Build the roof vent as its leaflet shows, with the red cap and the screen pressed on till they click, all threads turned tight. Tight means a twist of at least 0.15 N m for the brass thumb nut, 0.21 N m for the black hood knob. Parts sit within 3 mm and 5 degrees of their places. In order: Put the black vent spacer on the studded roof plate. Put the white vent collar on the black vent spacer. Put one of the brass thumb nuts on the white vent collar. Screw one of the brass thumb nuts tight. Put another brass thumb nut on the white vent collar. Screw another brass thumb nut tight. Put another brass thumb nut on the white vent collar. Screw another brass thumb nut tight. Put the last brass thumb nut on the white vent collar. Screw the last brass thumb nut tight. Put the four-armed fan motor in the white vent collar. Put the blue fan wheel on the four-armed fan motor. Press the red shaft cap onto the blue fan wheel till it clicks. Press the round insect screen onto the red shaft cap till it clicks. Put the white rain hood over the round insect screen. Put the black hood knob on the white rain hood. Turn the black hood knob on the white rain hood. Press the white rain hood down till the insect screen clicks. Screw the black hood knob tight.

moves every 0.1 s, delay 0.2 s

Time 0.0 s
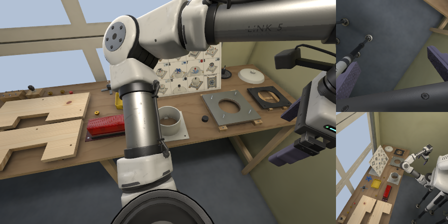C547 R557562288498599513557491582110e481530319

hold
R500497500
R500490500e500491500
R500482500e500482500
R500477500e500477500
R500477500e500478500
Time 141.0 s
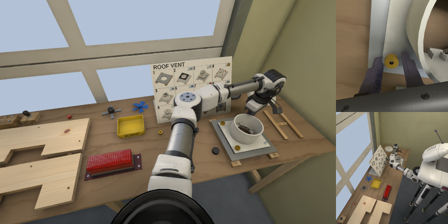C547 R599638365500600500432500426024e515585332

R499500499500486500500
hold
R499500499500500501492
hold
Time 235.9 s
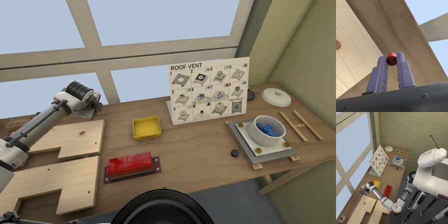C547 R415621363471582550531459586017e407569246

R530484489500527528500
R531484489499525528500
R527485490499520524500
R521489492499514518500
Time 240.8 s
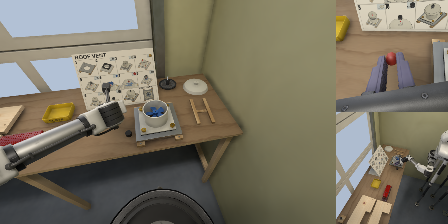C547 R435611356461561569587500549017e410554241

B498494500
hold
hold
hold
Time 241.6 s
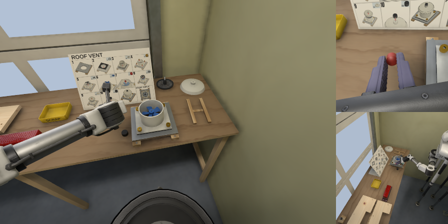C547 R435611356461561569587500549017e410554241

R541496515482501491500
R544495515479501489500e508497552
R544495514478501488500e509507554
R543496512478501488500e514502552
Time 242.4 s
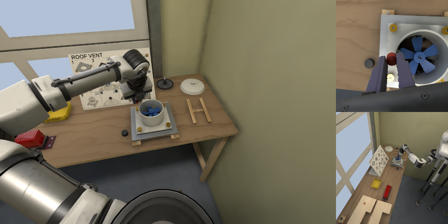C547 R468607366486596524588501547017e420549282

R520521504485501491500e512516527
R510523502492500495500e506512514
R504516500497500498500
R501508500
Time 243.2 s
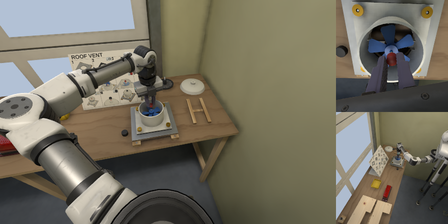C547 R478616368500600500589500546017e426557295

R500502500
R500510498
R500517497499500501500
R500514497
hold
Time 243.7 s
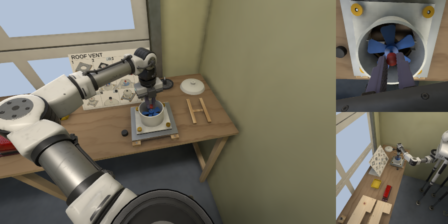C547 R478620368500600500589500546017e425559295

hold
hold
hold
R500502500
R500503500
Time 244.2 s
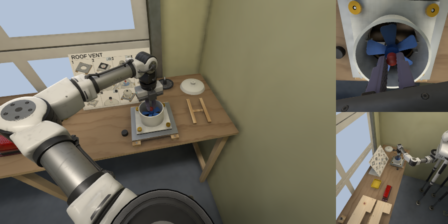C547 R478622367499600500589501546017e425559295

R500504500
R500504500
R500504500
R500503500
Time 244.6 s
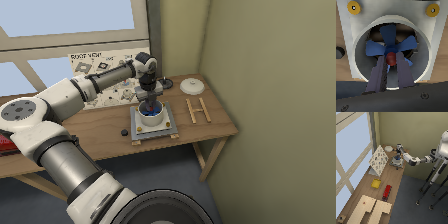C547 R478623368499600500589501546017e425560295

R500503500
R500504500
R500500500
hold
hold
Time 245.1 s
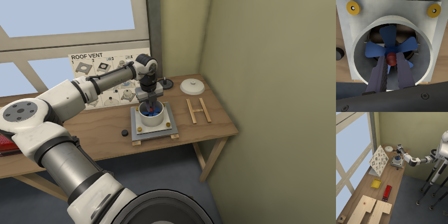C547 R478624368499600500589501546017e425561296

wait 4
R500502500
R500505500
R500507500
R500510500
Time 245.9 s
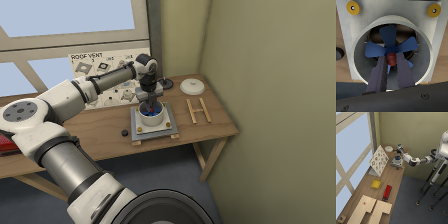C547 R478624368499600500589501546017e425561296

R500512500
R500514500
R500517500
R500502501500500500500
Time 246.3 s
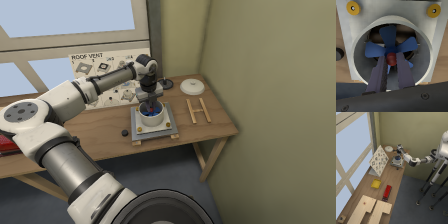C547 R478624368499600500589501546017e425562296

hold
hold
R500502499
R500502499499500500500
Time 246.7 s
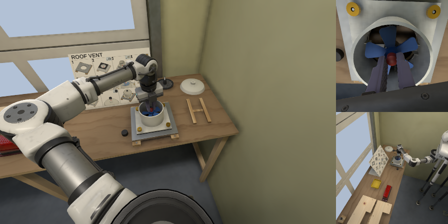C547 R478624368499600500589501546017e425561295

hold
R500500500500500500500
hold
hold
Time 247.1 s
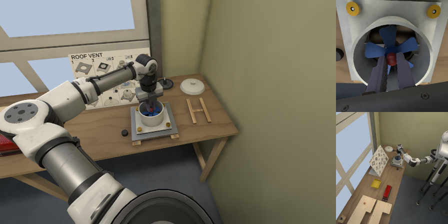C547 R478624368499600500589501546017e425562295

hold
R500500500500500500512
hold
hold
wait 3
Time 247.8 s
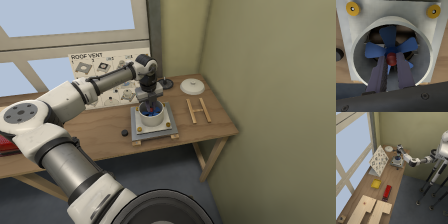C547 R478624368499600500589500546024e425562295

hold
hold
R501482501
R504466504502501501522
R514463518507501503500e514478511
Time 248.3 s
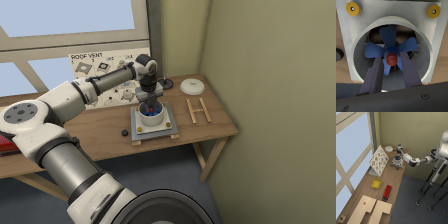C547 R478621368499600500589500546029e425561295

R525471535511501504500e523480522
R526480551514502505500e528487528
R520489559515502506500e530495530
R513494563516502506500e529498527
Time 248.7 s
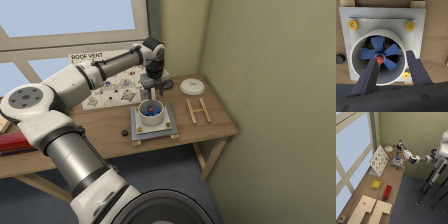C547 R486608381494599514590499544051e433553303

R508496566517502507500e528502525
R505496567518502507500e528504524
R504496566518502507500e529506523
R504497566518502507500e531509523
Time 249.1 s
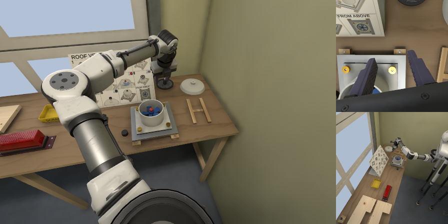C547 R490606409486592537591498541051e446554314

R505499566518503508500e533511522
R504508564519503509500e532515520
R503519559520502509500
R502535546520502508500
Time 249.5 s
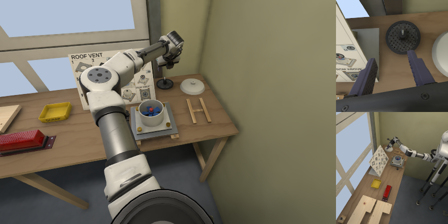C547 R492606436478578559593498537051e460558324

R502546532518502508500
R501544517512501505500
R500535506506501503500
R499520501
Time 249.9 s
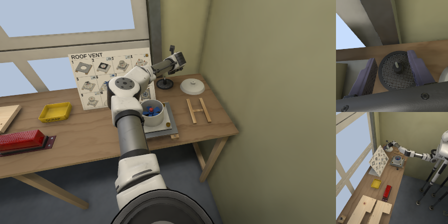C547 R494622451472559575594500535051e467571328

hold
hold
hold
R496514507
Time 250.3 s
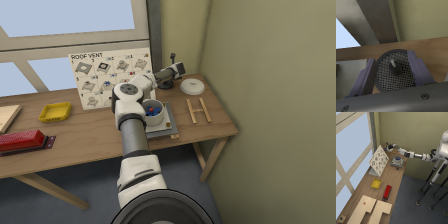C547 R493626451472557577594500535051e467574329

R492527513e514517505
R493532512e514517503
R497526507
R499523503
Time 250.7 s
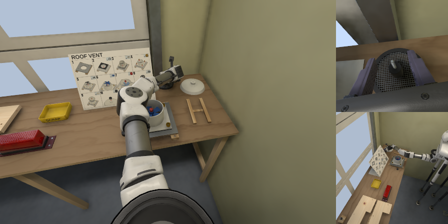C547 R491635455471558577594500535051e472579330

R499519501
R500513500
hold
hold
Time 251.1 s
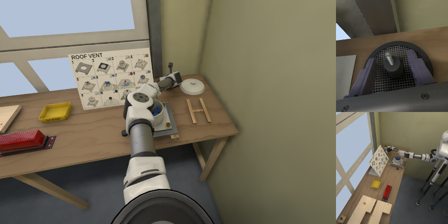C547 R491644456472558577594500535051e474585331

R500499500500500500460
R500500500500500500460
R500500500500500500460
R500500500500500500460
R500500500500500500467
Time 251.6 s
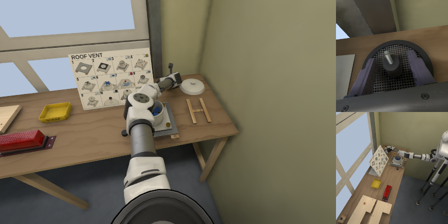C547 R491644456472557577594500535041e474585331

hold
hold
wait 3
R502481495500501500500
R504463488500504500500
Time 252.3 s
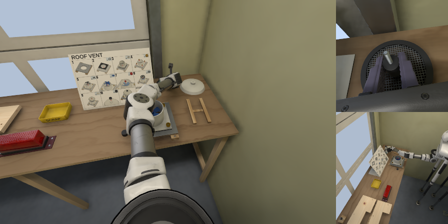C547 R491644456472557577594500535023e474585331

R509457472500507500500
R515464455500509500500e453462480
R518469446500510500500
R519471444499511499500
